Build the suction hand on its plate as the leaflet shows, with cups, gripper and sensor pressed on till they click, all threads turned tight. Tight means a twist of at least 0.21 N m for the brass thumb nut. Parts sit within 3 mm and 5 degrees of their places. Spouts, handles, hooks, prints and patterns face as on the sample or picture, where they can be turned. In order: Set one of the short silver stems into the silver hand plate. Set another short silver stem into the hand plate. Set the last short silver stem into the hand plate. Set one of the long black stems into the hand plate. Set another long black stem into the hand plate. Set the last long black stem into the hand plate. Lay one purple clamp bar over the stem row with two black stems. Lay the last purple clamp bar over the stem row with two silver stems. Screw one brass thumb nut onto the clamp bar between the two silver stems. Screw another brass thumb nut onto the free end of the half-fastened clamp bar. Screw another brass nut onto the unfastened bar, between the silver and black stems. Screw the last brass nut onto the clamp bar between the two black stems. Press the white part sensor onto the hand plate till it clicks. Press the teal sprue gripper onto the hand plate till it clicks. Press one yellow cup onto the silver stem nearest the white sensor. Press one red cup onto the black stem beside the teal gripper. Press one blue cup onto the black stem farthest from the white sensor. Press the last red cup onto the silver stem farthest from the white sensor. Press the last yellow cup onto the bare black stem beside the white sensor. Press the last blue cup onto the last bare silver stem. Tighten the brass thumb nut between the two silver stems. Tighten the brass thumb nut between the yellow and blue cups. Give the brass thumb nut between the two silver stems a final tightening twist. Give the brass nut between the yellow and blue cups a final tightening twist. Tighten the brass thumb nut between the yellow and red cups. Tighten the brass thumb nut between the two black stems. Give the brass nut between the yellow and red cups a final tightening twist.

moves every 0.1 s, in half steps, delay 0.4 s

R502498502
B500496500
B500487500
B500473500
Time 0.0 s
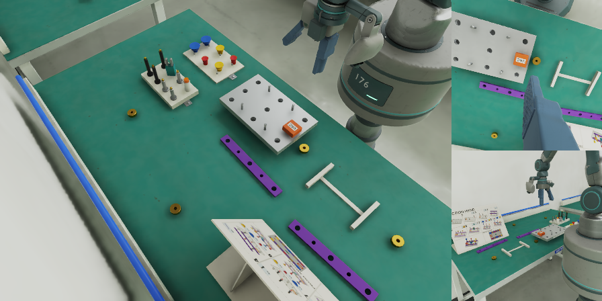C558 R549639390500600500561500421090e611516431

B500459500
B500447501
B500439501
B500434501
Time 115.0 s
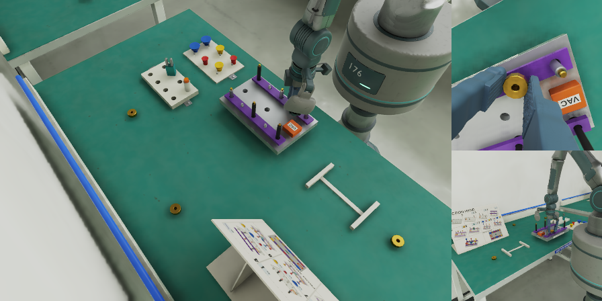C558 R545694406500600500497500400027e571539422

R493502505500592498500
R491500507500616500500
R491500509498614500510
R497498508494576503506
R499496508493532507500
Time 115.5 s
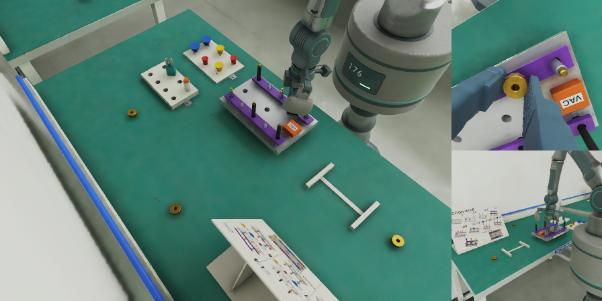C558 R545695406500600500485500401028e570540421

R491496520495506509500
R482496531
R479498523
R486498498
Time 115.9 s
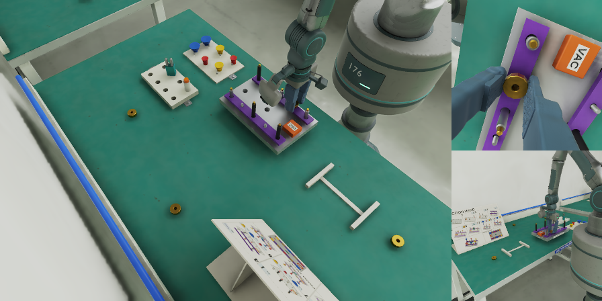C558 R543695407500600499424499435028e569540423

R513498462500498500500
R540498442
R546498459
R527496494
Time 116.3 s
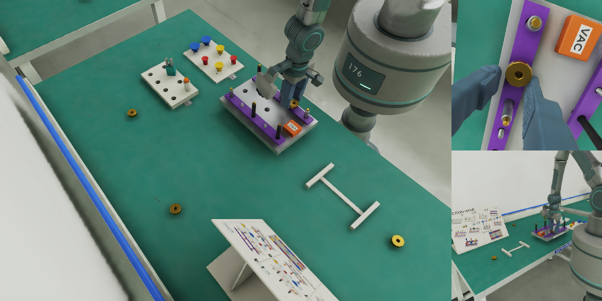C558 R539695411496600497422495437034e568540426

R491496538
R460498558
R460498546
R477498509
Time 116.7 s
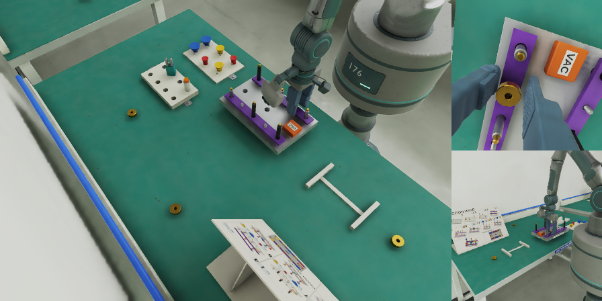C558 R544695403496600497423495437034e571540420

R513498464
R542498441
R546498459
R527498494
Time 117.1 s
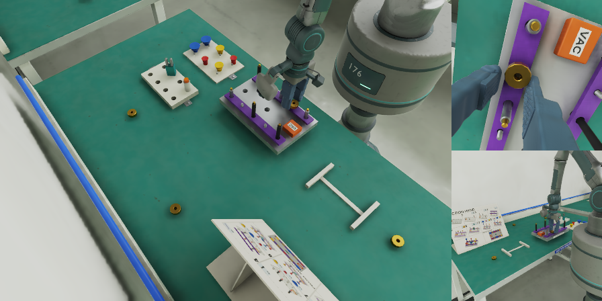C558 R539695411496600496423495437034e568540426

R491498538
R460498558
R460498546
R479498509
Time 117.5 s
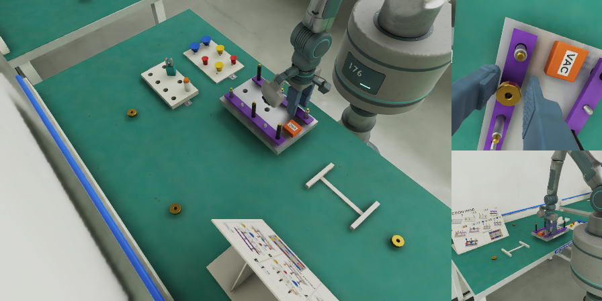C558 R544695403496600497423495436034e571540420

R513498464
R542498441
R544498457
R527498492
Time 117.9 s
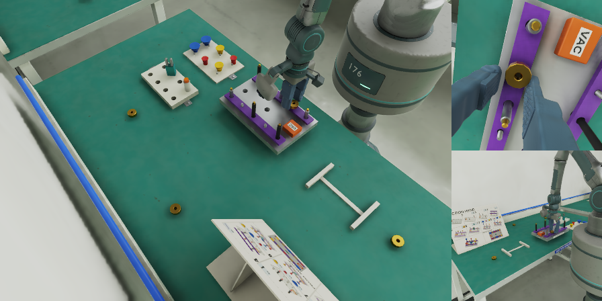C558 R539695411496600497423495437034e568540426

R491498538
R462498560
R458498545
R475498512
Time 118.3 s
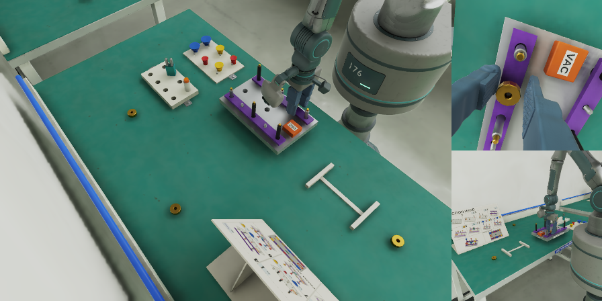C558 R544695403496600497423495436034e571540420

R499496480
R520498469
R525498478
R519498495
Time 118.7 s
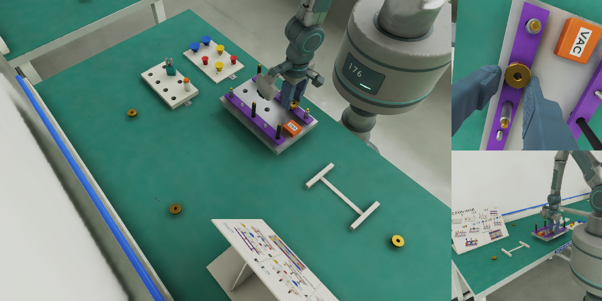C558 R539695411496600497423495436034e568540426

hold
hold
hold
R507498503
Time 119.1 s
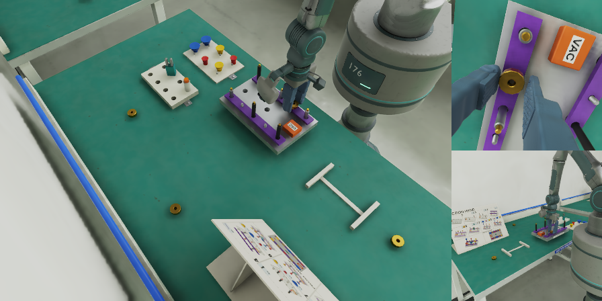C558 R541695407496600497423495436034e569540423

R505498507
R495498521
R484498531
R479498523
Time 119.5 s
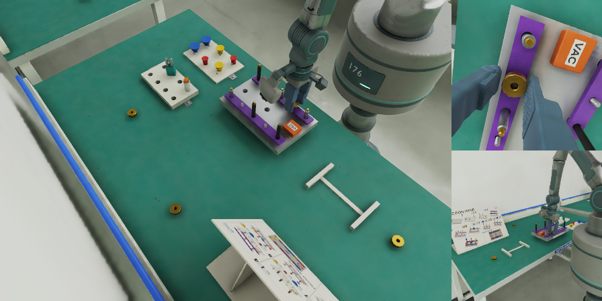C558 R542695407496600497423495437034e569540423

R486498498
R513498464
R542498441
R546498459
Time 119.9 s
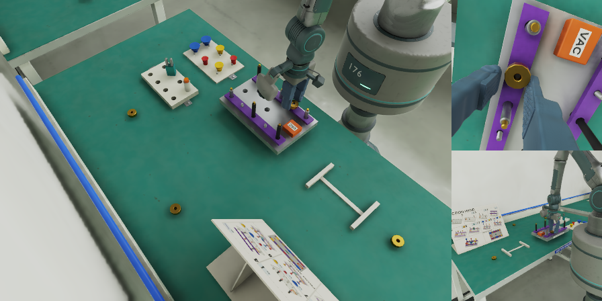C558 R540695410496600496423494437034e568540425

R527498492
R495498533
R469496551
R467498539
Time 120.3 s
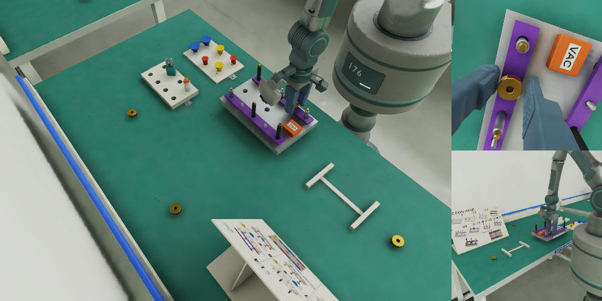C558 R543695404496600497423495436034e570540422

R479498509
R506498473
R528498457
R534498471
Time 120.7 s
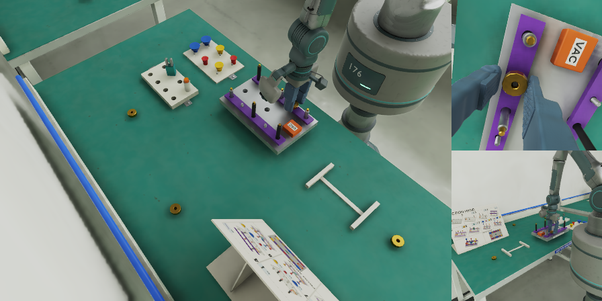C558 R541695409496600497423495436034e569540424

R522496497
R498496529
R476498542
R472498532
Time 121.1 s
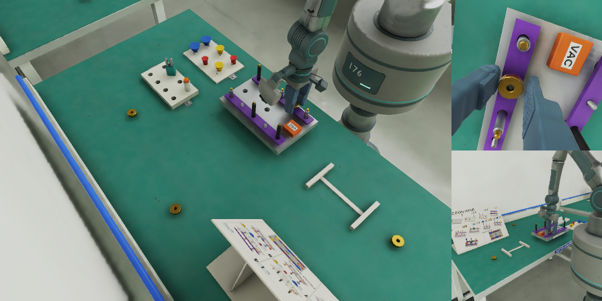C558 R543696405496600497423495436034e569540422

R482498505
R504498473
R528498457
R534498471
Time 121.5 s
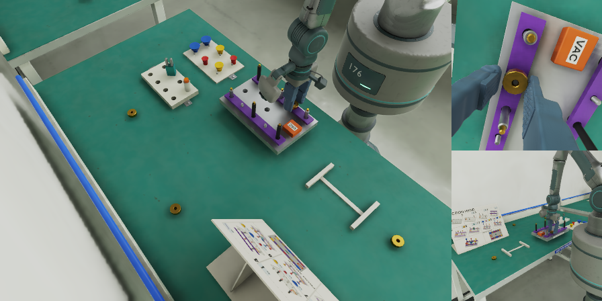C558 R541695409496600497423495436034e569540424

R524498497
R496498529
R476498544
R470498531
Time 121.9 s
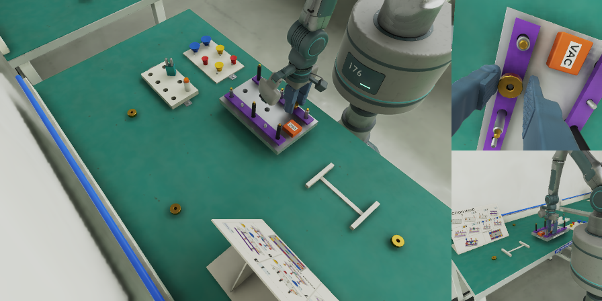C558 R543695405496600497423495436035e570540422

R479498507
R496498484
R513498478
R518498485
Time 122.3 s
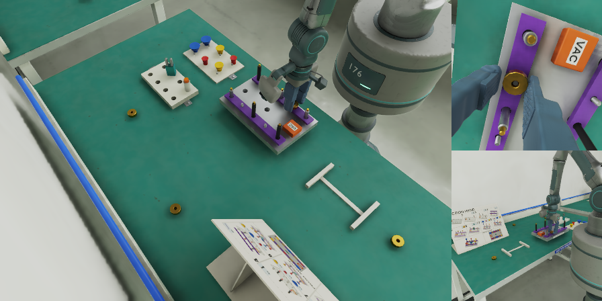C558 R541695409496600496423494436034e569540424

R516498498
hold
R507498503498500500489
hold
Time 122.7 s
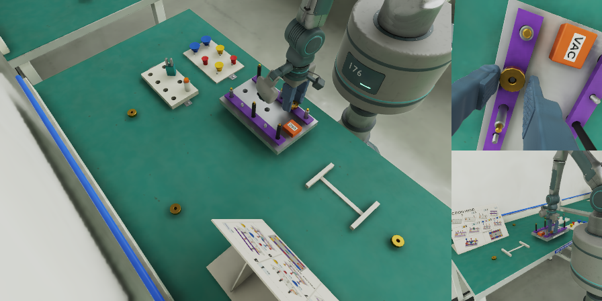C558 R541696407496600497423495436034e569540424

hold
hold
R502498502502502500500
R502498502502506500500
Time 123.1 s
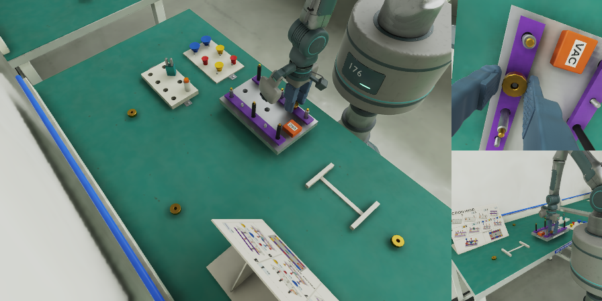C558 R542696407496600496423494436033e569540423

R502498502500510500490
hold
R500498502
R500498502500502500500
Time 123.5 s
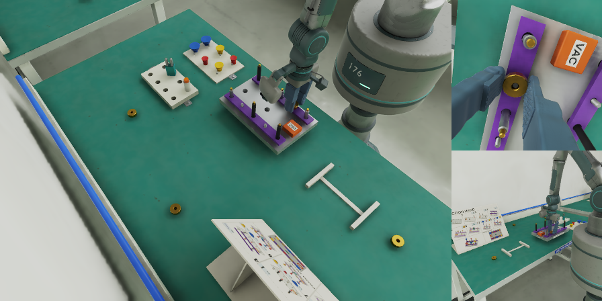C558 R542696407496600497423495437029e569540423

hold
hold
hold
R501498504500512500500
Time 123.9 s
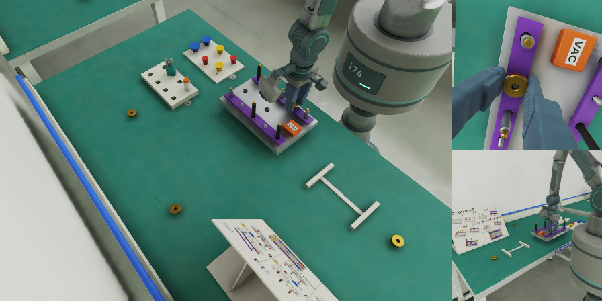C558 R542696407496600497420495440028e569540423

R501498504500524500500
R499498504500530500500
R499498504500528500500
R499498504500530502500
R502498500500492500500
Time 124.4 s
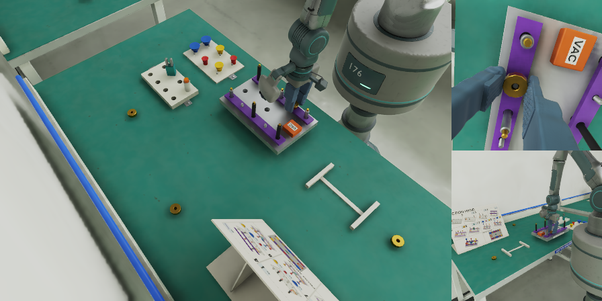C558 R542696407496600497419495442028e569540423

hold
hold
hold
hold
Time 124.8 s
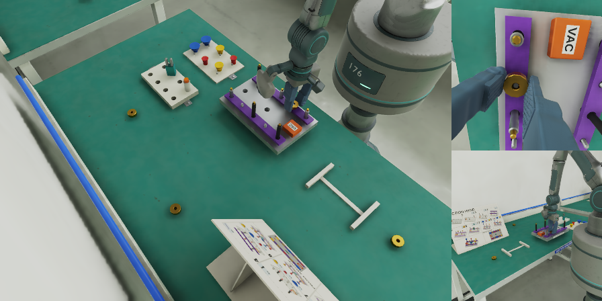C558 R542696408496600498409495458028e569540423

R502498500500502502500
R500498502500508500500
R500498502498514500500
R500498502498516500500
hold
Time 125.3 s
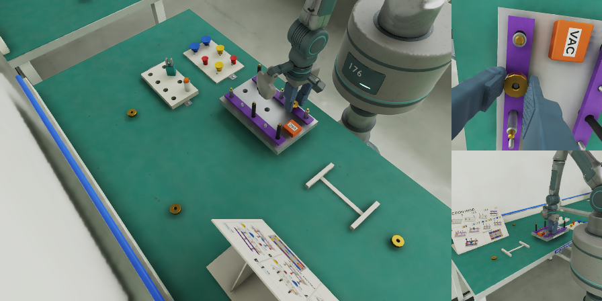C558 R542696408496600498412496452027e569540423

R502498502500508502500
hold
hold
hold
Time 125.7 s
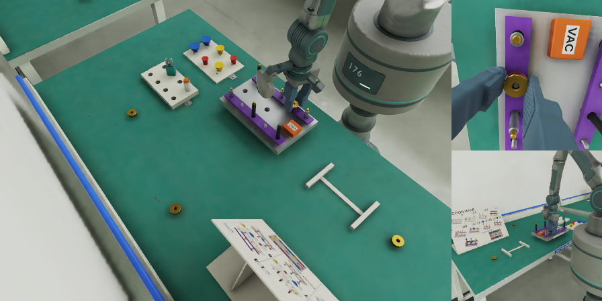C558 R542696408496600498410496457027e569540423

R500498500500504500510
R500498500500504500509
hold
hold
hold
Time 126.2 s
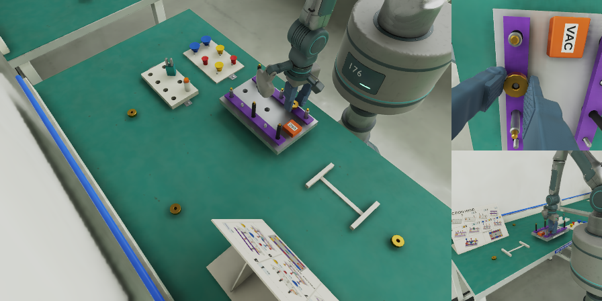C558 R542696408496600498409496459027e569540423

hold
hold
R500498500
hold
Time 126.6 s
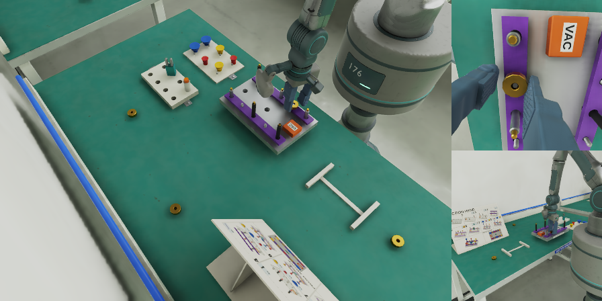C558 R542696408496600498409496460037e569540423

R500498500
R500496500
hold
hold
R502488500
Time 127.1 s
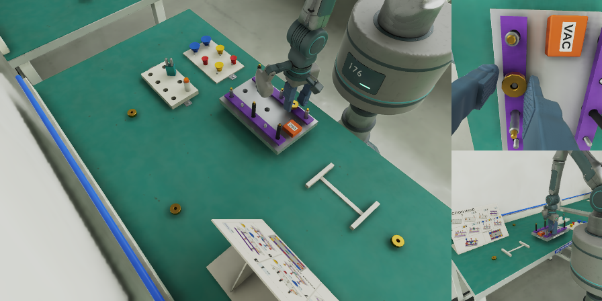C558 R541696408496600498408496460037e569540423

R502474500
R506460497500496500500
R509454495500492500500
R514460484500482500500
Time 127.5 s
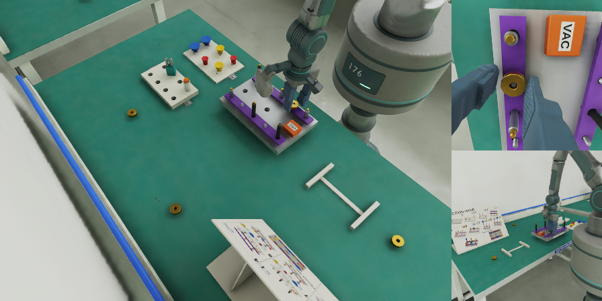C558 R541696408496600498408496460037e569540423

R520468473500474500503
R525478464500466500500
R528482459500462500500
R532488457500460500500
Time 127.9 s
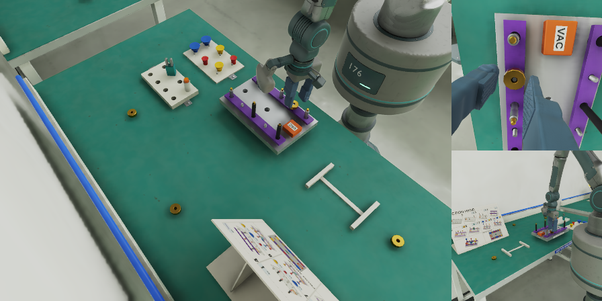C558 R542689407496600498409496458037e574536425

R533490453500460500500
R537492450500460498500
R539494446500460498500
R542498441500462500500
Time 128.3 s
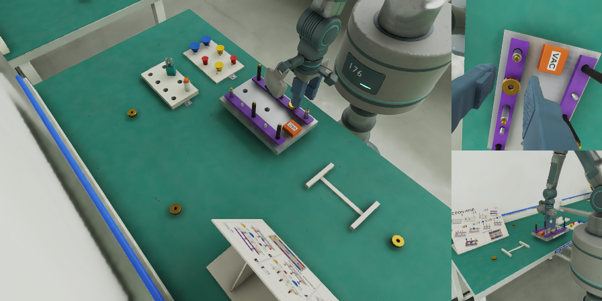C558 R546684401496600498421496439040e580532424

R545500437500460500500
R547502434500460500500
R547502432500460498500
R548504430500460498500
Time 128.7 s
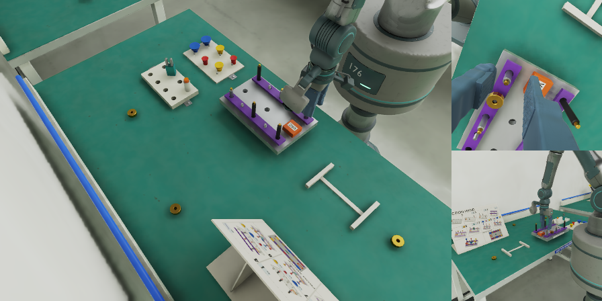C558 R553683390498600497441496420040e585532419

R550506428500460498500
R552508428500460500500
R552508428500460500500
R552508428500460500500
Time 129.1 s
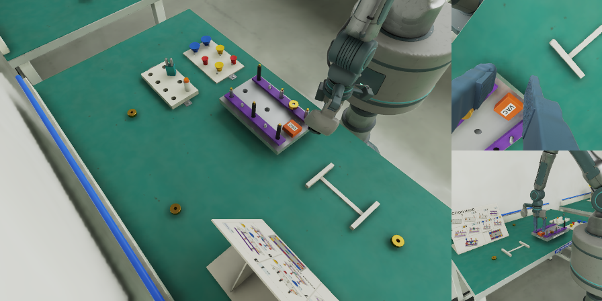C558 R562684377498600498465497406040e590533411

R552510426500460498500
R552512426500460498500
R550512426498462498500
R550510430498462500500
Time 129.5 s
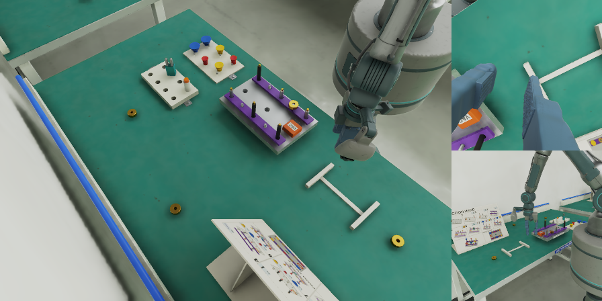C558 R572686362499600498493498400040e596537402

R548512430498460500500
R548512430500460500500
R547514432500460500500
R545512437500460500500
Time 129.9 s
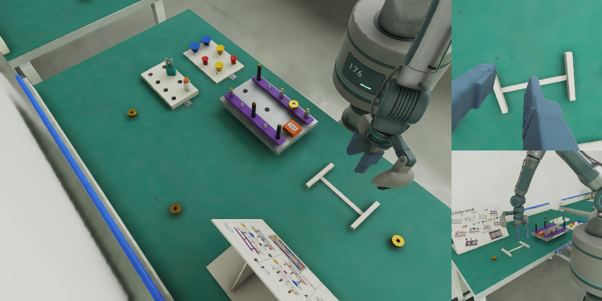C558 R582688346500600499521499402040e601542392

R544512439498460500500
R540512444500460500500
R539512446500460500500
R535510450500460500500
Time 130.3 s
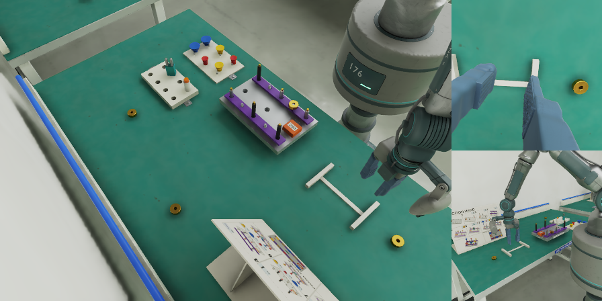C558 R591691332500600499547500412040e607548384

R533510453498460500500
R530510457498460500500
R527510462500462500500
R524510468500466500500
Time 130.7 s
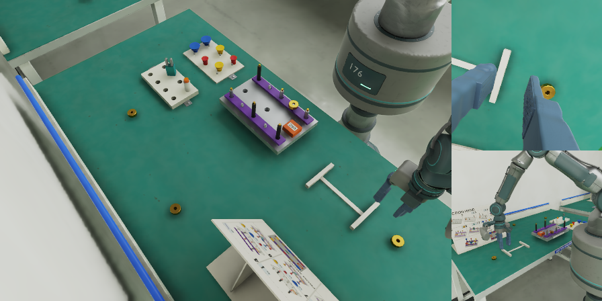C558 R599694319499600500570500429040e612555377

R520508473500472500500
R514506484500480500500
R507504491498488500500
R504502497498494498500
